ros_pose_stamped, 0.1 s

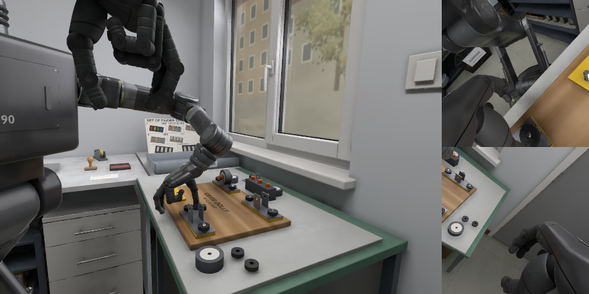R 416 -157 347, 0 0 -100, 82 58 0, 37, tips 15 21 124, 24 72 125, 6 73 125, -10 40 66, -22 39 59. L 321 212 59, 0 0 -100, 92 39 0, 80, tips 17 3 124, 24 -92 126, 7 -92 125, -10 -40 66, -22 -39 60. Base. Camera 567 -385 335, -20 97 -15, 98 21 2
right_pose: {position: {x: 0.4160, y: -0.1574, z: 0.3470}, orientation: {x: 0.459, y: 0.888, z: -0.001, w: 0.001}}
right_gripper: {position: 0.0368}
right_thumb: {thumb_x: 0.0148, thumb_y: 0.0209, thumb_z: 0.1244}
right_index: {index_x: 0.0235, index_y: 0.0724, index_z: 0.1255}
right_middle: {middle_x: 0.0060, middle_y: 0.0729, middle_z: 0.1249}
right_ring: {ring_x: -0.0096, ring_y: 0.0402, ring_z: 0.0656}
right_little: {little_x: -0.0216, little_y: 0.0393, little_z: 0.0590}
left_pose: {position: {x: 0.3211, y: 0.2120, z: 0.0588}, orientation: {x: 0.554, y: 0.832, z: -0.002, w: 0.001}}
left_gripper: {position: 0.0797}
left_thumb: {thumb_x: 0.0169, thumb_y: 0.0026, thumb_z: 0.1241}
left_index: {index_x: 0.0241, index_y: -0.0923, index_z: 0.1255}
left_middle: {middle_x: 0.0065, middle_y: -0.0919, middle_z: 0.1254}
left_ring: {ring_x: -0.0101, ring_y: -0.0402, ring_z: 0.0658}
left_little: {little_x: -0.0216, little_y: -0.0386, little_z: 0.0597}
base: {forward: 0.0000, left: 0.0000, turn_left: 0.000}

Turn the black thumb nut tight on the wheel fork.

right_pose: {position: {x: 0.4167, y: -0.1578, z: 0.3467}, orientation: {x: 0.459, y: 0.888, z: 0.000, w: 0.001}}
right_gripper: {position: 0.0367}
right_thumb: {thumb_x: 0.0144, thumb_y: 0.0209, thumb_z: 0.1242}
right_index: {index_x: 0.0237, index_y: 0.0720, index_z: 0.1257}
right_middle: {middle_x: 0.0061, middle_y: 0.0722, middle_z: 0.1250}
right_ring: {ring_x: -0.0096, ring_y: 0.0402, ring_z: 0.0657}
right_little: {little_x: -0.0213, little_y: 0.0393, little_z: 0.0587}
left_pose: {position: {x: 0.3069, y: 0.1969, z: 0.0586}, orientation: {x: 0.555, y: 0.832, z: -0.003, w: 0.000}}
left_gripper: {position: 0.0662}
left_thumb: {thumb_x: 0.0147, thumb_y: -0.0020, thumb_z: 0.1246}
left_index: {index_x: 0.0240, index_y: -0.0918, index_z: 0.1254}
left_middle: {middle_x: 0.0065, middle_y: -0.0918, middle_z: 0.1253}
left_ring: {ring_x: -0.0102, ring_y: -0.0409, ring_z: 0.0651}
left_little: {little_x: -0.0211, little_y: -0.0391, little_z: 0.0594}
base: {forward: 0.0000, left: 0.0003, turn_left: 0.000}
